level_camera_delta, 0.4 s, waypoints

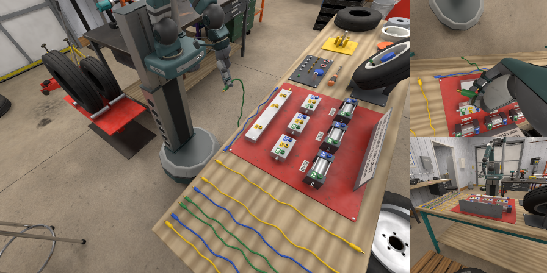R 57 451 623, 23 58 -78, 14 77 62, 0, tips 13 36 124, 24 56 126, 6 47 125. Base. Camera 1570, -7 78 62, 100 8 0

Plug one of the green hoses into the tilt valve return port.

R564498450498543459499t505526489i497486494m499490494 B500500500
